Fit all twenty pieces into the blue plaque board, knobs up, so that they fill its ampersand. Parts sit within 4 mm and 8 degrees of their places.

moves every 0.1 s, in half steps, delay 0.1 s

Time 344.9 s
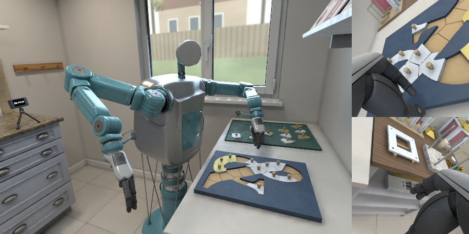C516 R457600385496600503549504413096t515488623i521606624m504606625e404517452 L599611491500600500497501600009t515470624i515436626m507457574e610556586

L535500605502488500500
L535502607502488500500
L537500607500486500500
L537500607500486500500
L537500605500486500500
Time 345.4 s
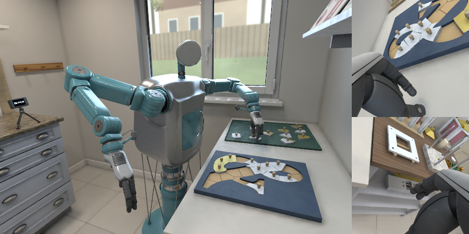C516 R457600385496600503549504413096t515488623i521606624m504606625e404517452 L608611520500600500485500599009t515470624i515436626m507457574e595551614

L537500607502486500500
L537500607502486500500
L535500607500488500500
L535500607500488500500
L537500607502486500500e443492530
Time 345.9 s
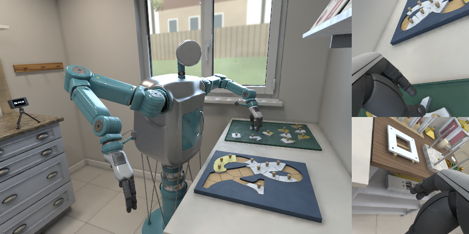C516 R457600385496600503549504413096t515488623i521606624m504606625e404517452 L618611549500600499472501596009t515470624i515436626m507457574e576546631

L537502607502486500500e449498523
L535502605500488500500e458498517
L535504605502488502500e466500513
L535504603502486500500
L531508589502488500500
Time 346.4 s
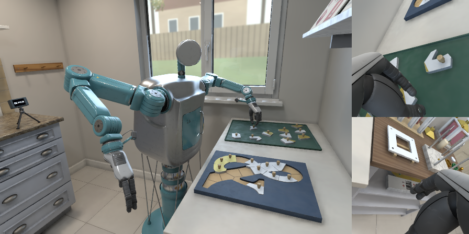C516 R457600385496600503549504413096t515488623i521606624m504606625e404517452 L628611577500600500461500592009t515470624i515436626m507457574e563544636

L524508571500492500500
L515508546500494500500
L509506524
L504504510
hold
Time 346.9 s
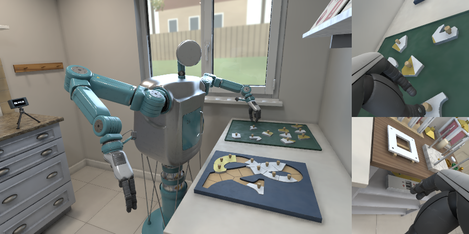C516 R457600385496600503549504413096t515488623i521606624m504606625e404517452 L633613594499600499454500589009t515470624i515436626m507457574e560545637

hold
hold
L500512498
L500526496
L500532496
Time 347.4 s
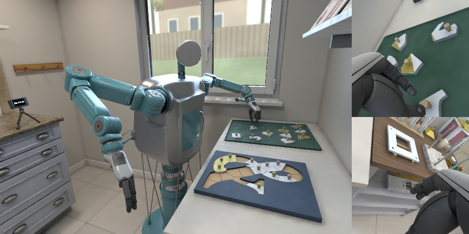C516 R457600385496600503549504413096t515488623i521606624m504606625e404517452 L634615594500600500454500589009t515470624i515436626m507457574e561545637

L500530498
L498524500
L498518502t500497500i500504500
L500510500t500495500i501506500
L502506500i501506500
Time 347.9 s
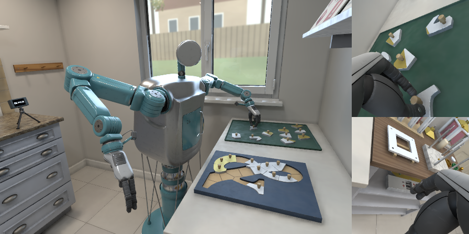C516 R457600385496600503549504413096t515488623i521606624m504606625e404517452 L633622594500600500454500589007t515469624i515438626m507457574e563546636

Lt500495500i501506500
L500500500t500498499i500503499
Lt501494498i501507497m500500498
Lm500500497
Lt501492498i501507498m500500497
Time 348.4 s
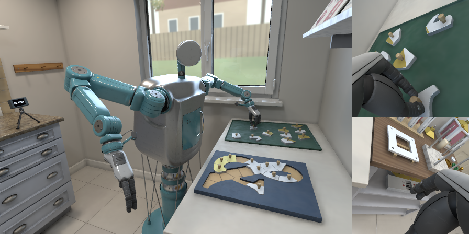C516 R457600385496600503549504413096t515488623i521606624m504606625e404517452 L633622594500600500454500589003t515467624i516442625m507457573e563546636

L500498500m500500497
L500490500m500500497
L500480500m500500497
L498468498
L498458492m500500497
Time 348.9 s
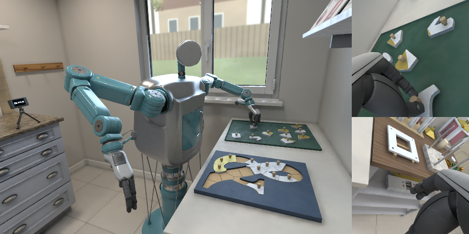C516 R457600385496600503549504413096t515488623i521606624m504606625e404517452 L633619594500600500454500589002t515466624i516442626m507456568e563546637

L491456474502504500500
L485462454500508500500
L478474431500510500500m500499498
L471486411500514500500
L467496399500516500500
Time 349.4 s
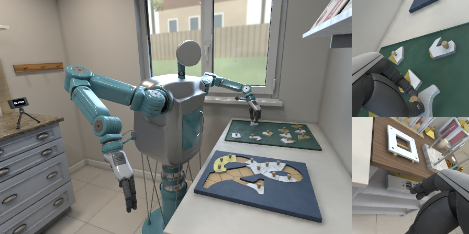C516 R457600385496600503549504413096t515488623i521606624m504606625e404517452 L629610582500600501459499591003t515466624i516442626m507456565e561543637

L465500397498516500500
L465500397498516500500
L467500397500516500500
L467500395500516500500
L465500395498514500500
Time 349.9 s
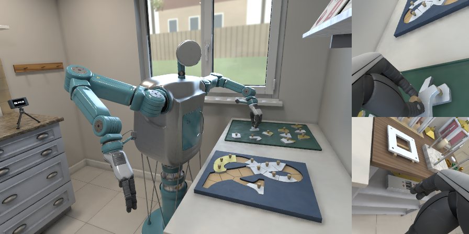C516 R457600385496600503549504413096t515488623i521606624m504606625e404517452 L620610554500600501474499596003t515466624i516442626m507455564e572544633

L465500397498514500500
L465500397500516500500
L465500397500516500500e570518442
L467500397500516500500e570514432
L467498397498516500500e568514422
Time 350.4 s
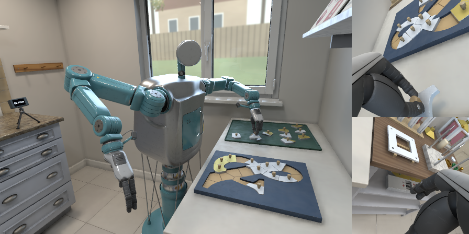C516 R457600385496600503549504413096t515488623i521606624m504606625e404517452 L611610526500600501488499599003t515466624i516442626m507455564e590550620

L465500397498516500500
L467500399500516500500
L467498397500514500500
L465500397498514500500
L465500397498516500500
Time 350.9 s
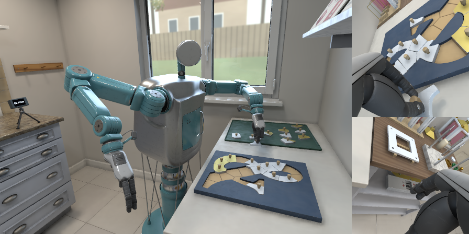C516 R457600385496600503549504413096t515488623i521606624m504606625e404517452 L602610498500600501502499600003t515466624i516442626m507455564e606554596

L465500397500516500500e527506391
L465500397500516500500e519502389
L465498397498516500500e509504392
L465500397498516500500e499506392
L467500397498516498500
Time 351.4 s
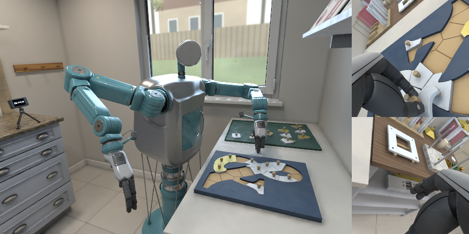C516 R457600385496600503549504413096t515488623i521606624m504606625e404517452 L592610470499600501517499598003t515466624i516442626m507455564e613556566

L467500397498514498500
L465500399498514500500
L465500399500516500500
L469506403500516500500
L471512411498512500500
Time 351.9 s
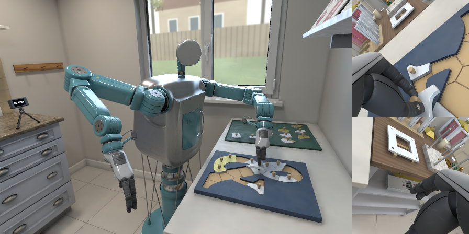C516 R457600385496600503549504413096t515488623i521606624m504606625e404517452 L583610442500600501532499595003t515466624i516442626m507455564e607558537

L478520433498510498500e460508433
L485524456498506498500
L493520478
L500516492
L502508498
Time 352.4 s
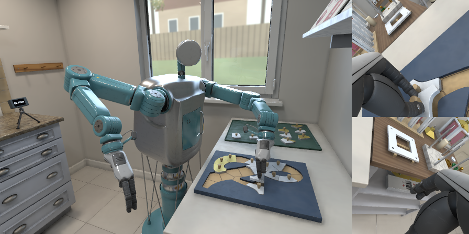C516 R457600385496600503549504413096t515488623i521606624m504606625e404517452 L579615429500600500537500593003t515466624i516442626m507455564e597561521

L500504500
hold
hold
L500504502500504500500
L500508502500506500500
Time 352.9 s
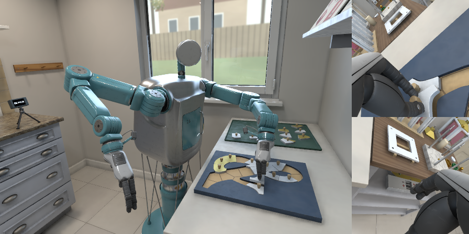C516 R457600385496600503549504413096t515488623i521606624m504606625e404517452 L579616429500600500538500593003t515466624i516442626m507455564e597562521

L498510500
L498510500
L500510500
L502508500
L500508500
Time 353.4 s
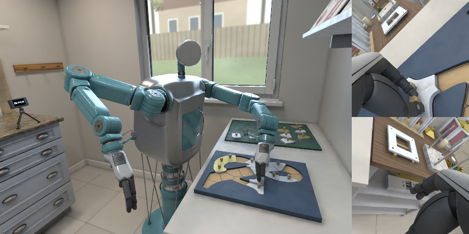C516 R457600385496600503549504413096t515488623i521606624m504606625e404517452 L579619429500600500540500592003t515466624i516442626m507455564e596564521

L500510500
L500510500
L500508500
hold
hold
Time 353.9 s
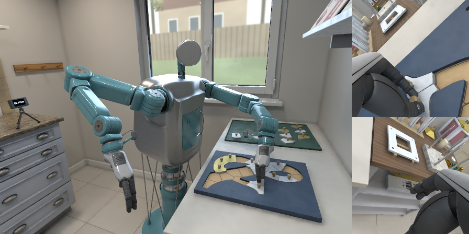C516 R457600385496600503549504413096t515488623i521606624m504606625e404517452 L579621429500600500540500592003t515467625i516442626m507455564e596565521

Lt500495499i501505499
Lt500498500i500502500
Lt500501500i500499500
Lt500501500
Lt500502500i500498500
L502498500t500502500i499497500
L502492500t500503500i499496500
L500484500t500502500m500501503
L500474500t500501500m500501505
L502466504m500500504
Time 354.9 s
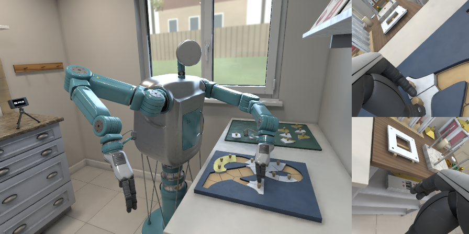C516 R457600385496600503549504413096t515488623i521606624m504606625e404517452 L579619429500600500540500592009t515470625i515437626m507456566e596564521

L510466514500496500500m499499504
L519470529500492502500m499499503
L535480551500488502500e538480555
L548490571500484500500m500500502
L556496584500482500500m500500502
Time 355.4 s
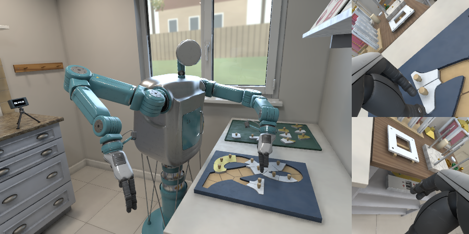C516 R457600385496600503549504413096t515488623i521606624m504606625e404517452 L585611437500600500533500594010t515471625i515436626m506455571e602560528

L561500588502480500500
L561500590502480500500m500500501
L561500590500480502500m500501501e523492595
L561500590500480502500
L563500590502480500500m500501501
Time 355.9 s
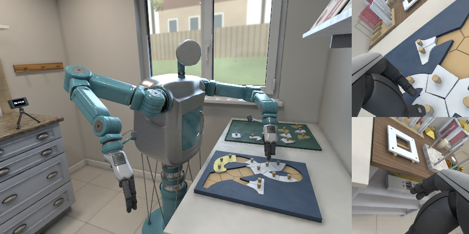C516 R457600385496600503549504413096t515488623i521606624m504606625e404517451 L601611461500600499515501599010t515471625i515436626m506456574e611558554

L561502590502480500500
L561502590502480500500
L561500590500480500500e490490586
L561500590500480500500e486486582
L563500590500480500500
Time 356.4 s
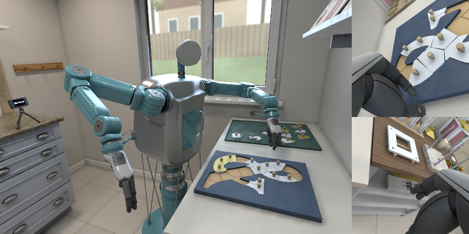C516 R457600385496600503549504413096t515488623i521606624m504606625e404517452 L617611486500600500496500600009t515471625i515436626m506457574e611556579

L563500590502480500500
L561500590502480500500
L561502590500480500500
L563500588500480500500
L563500590502480500500
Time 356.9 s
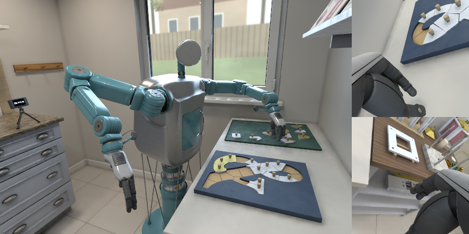C516 R457600385496600503549504413096t515488623i521606624m504606625e404517452 L634611510500600500477500597009t515471625i515436626m506457574e605554599

L561500590502480500500
L561500590500480500500
L561500590500480500500
L563500590500480500500
L561500588500480500500e483490523
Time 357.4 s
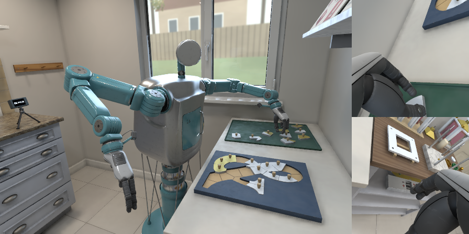C516 R457600385496600503549504413096t515488623i521606624m504606625e404517452 L651611535500600500459500591009t515471625i515436626m506457574e597553611

L561500588500480500500e488486516
L563500590502480500500e488496512
L563502590502480500500e494500506
L561504590502478500500
L559504586500480498500
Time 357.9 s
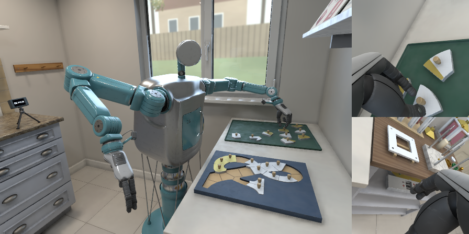C516 R457600385496600503549504413096t515488623i521606624m504606625e404517452 L667611559499600500443500582009t515471625i515436626m506457574e595551615

L550508577500484500500
L542510561500486500500
L527508537502490498500
L513506518
L504504508500498500500
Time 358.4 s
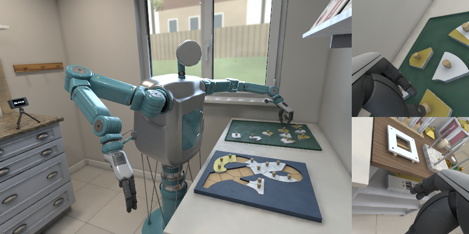C516 R457600385496600503549504413096t515488623i521606624m504606625e404517452 L678613575500600500433500574009t515471625i515436626m506457574e596553613

hold
hold
hold
L500512500
L502524500502500498500
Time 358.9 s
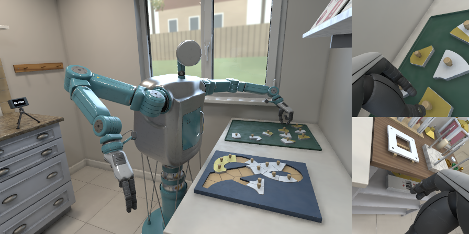C516 R457600385496600503549504413096t515488623i521606624m504606625e404517452 L678614576500600500433500574009t515471625i515436626m506457574e596553612

L502532498
L500530498
L500524500
L500518500t501496500i501505500
L500512500t500494500i501508500
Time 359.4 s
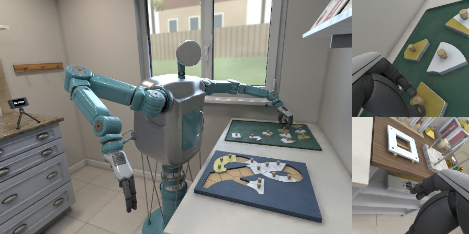C516 R457600385496600503549504413096t515488623i521606624m504606625e404517452 L678621576500600500433500574009t515470625i515437626m506457574e597555611

Lt500494500i501508500
L500502500i501507499
Lt501496498i501507497m500500499
Lt501492497i501509496m500500497
Li501508497
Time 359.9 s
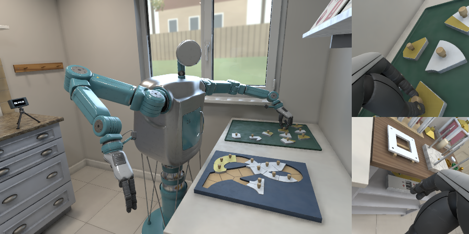C516 R457600385496600503549504413096t515488623i521606624m504606625e404517452 L679622576500600500433500574003t515467625i516443626m506457574e597556611

Lt501492498i501507498m500500497
L500498500m500500497
L500490500
L500480500m500500497
L498466498
L494456494500502500500m500500497
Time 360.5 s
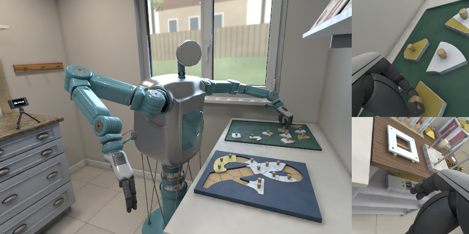C516 R457600385496600503549504413096t515488623i521606624m504606625e404517452 L678620576500600500433500574003t515467624i516443626m506456569e597555611

L481456481500504502500
L469460465500508502500
L451474449500512500500m500499498
L436486434498514500500
L428496426498516500500
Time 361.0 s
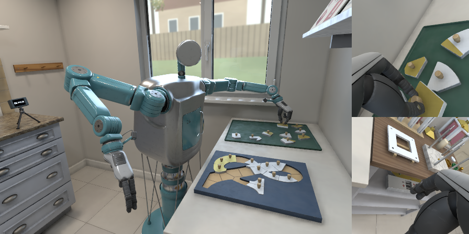C516 R457600385496600503549504413096t515488623i521606624m504606625e404517452 L672610569500600501437499578003t515467624i516443626m506456566e594551616

L426500424500516500500
L424500424500516500500
L424500422500518502500
L426500422500518502500
L426502422498518502500e510494492
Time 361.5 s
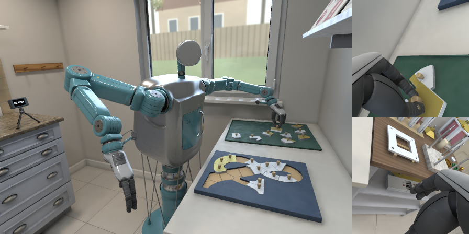C516 R457600385496600503549504413096t515488623i521606624m504606625e404517452 L652609548501600501449500586003t515467624i516443626m506455565e590550619

L426500422498518500500e514496486
L426498422500516500500
L424502424500516502500
L426500422498518502500
L426500422500518500500
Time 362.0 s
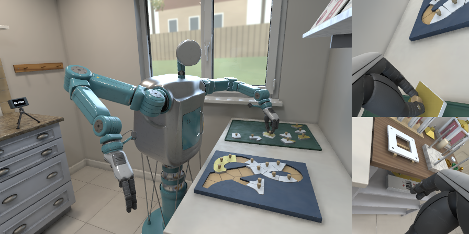C516 R457600385496600503549504413096t515488623i521606624m504606625e404517452 L631610527500600501463500593003t515467624i516443626m506455565e595551615

L426500424500518500500
L426500424498516500500
L426500424498516500500e534510441
L424500422500518502500
L426498422500518502500
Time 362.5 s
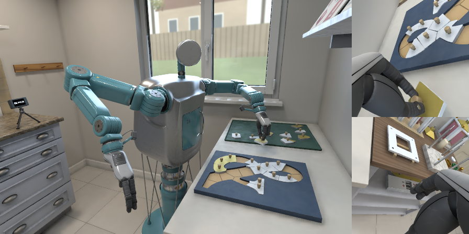C516 R457600385496600503549504413096t515488623i521606624m504606625e404517452 L611610506500600500479500598003t515467624i516443626m506455565e603554602

L426500422500516500500
L426500424500516500500
L424500424498518500500
L426500424498518500500e515510404
L426500422500516500500e509506398
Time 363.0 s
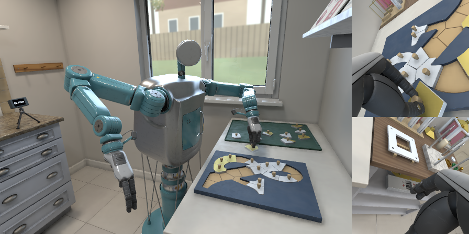C516 R457600385496600503549504413096t515488623i521606624m504606625e404517452 L591610486500600500495500600003t515467624i516443626m506455565e611559579

L426498422500516500500e501508396
L424500424498518500500e493510398
L426500424498518500500
L428500424500516500500
L426500424500516500500
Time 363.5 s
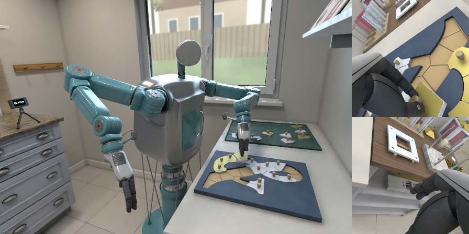C516 R457600385496600503549504413096t515488623i521606624m504606625e404517452 L571610465500600500511500599003t515467624i516443626m506455565e611561552

L428504428498516500500
L436512434498514500500
L451520449498510500500e468508441
L467524467498508500500
L484520484
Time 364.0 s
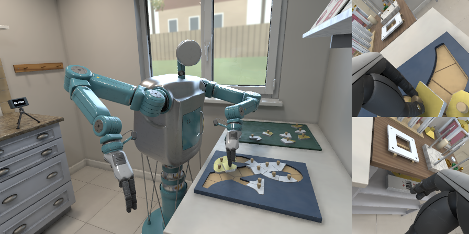C516 R457600385496600503549504413096t515488623i521606624m504606625e404517452 L553612447500600500524500597003t515467624i516443626m506455565e602563529

L494516494
L500508498500500500500
hold
hold
L502506500
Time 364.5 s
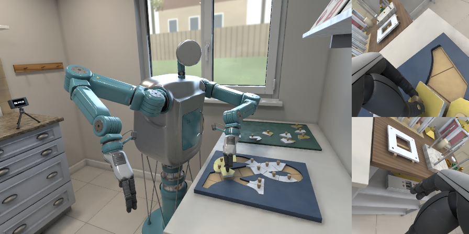C516 R457600385496600503549504413096t515488623i521606624m504606625e404517452 L551616444500600500526500597003t515467624i516443626m506455565e600565527

L502510498
L500512498
L500510500
L500508500
L500508500
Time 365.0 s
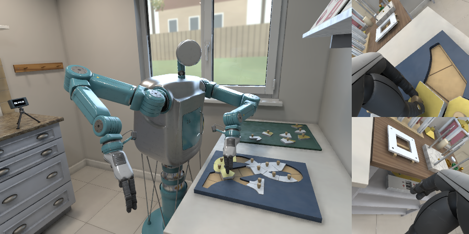C516 R457600385496600503549504413096t515488623i521606624m504606625e404517452 L551618444500600500526500597003t515467624i516443626m506455565e600567527

L498508500500498500500
L496510500500496500500
L496510500
L496508498500498500500
hold
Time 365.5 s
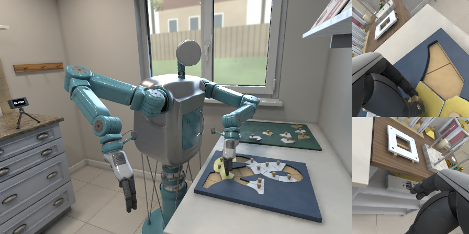C516 R457600385496600503549504413096t515488623i521606624m504606625e404517452 L550620444500600500524500597003t515467624i516443626m506455565e599568527

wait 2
Lt501496499i501503499
L500502500502500502500t500499500i500499500
Lt500501500
L500500500500500500500t500502500i500499500
Lt500502500i499498500
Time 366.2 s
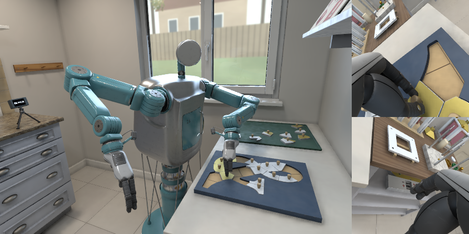C516 R457600385496600503549504413096t515488623i521606624m504606625e404517452 L550621444500600501523499597005t515468625i516441626m506455565e599568526

L500496500t500503500i499497500
L500474500t500503500i499495500m500500502
L500450500t500501500
L500440500t500499500m500502505
L500444500m500501504
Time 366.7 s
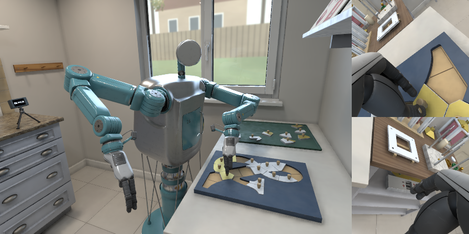C516 R457600385496600503549504413096t515488623i521606624m504606625e404517452 L550615444500600500523500597011t515471625i515437626m506455566e599566526

L500466500
L500488500i500500499m500500502
Lm500500502
Lm500500502
Lm500500502 B500501499
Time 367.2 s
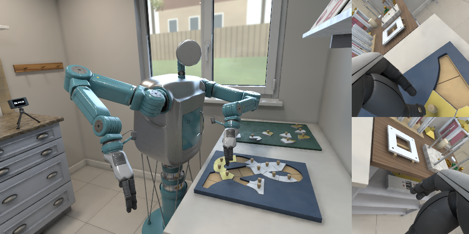C516 R457600385496600503549504413096t515488623i521606624m504606625e404517452 L550608444500600500523500597009t515470625i515436625m507457571e600562525

Lm500500502 B497506493
Lm500500502 B493515481
B488526466
B484536454
B481544444
